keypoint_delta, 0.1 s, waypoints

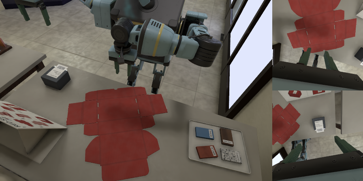R -453 372 747, 0 100 0, -95 0 32, 110. L -38 507 551, 0 100 0, -97 0 26, 44. Base. Camera 778, 3 76 65, 100 -4 0

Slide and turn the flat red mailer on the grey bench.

R500500499499499501499499502 L525545490541500491464500513 B500500500
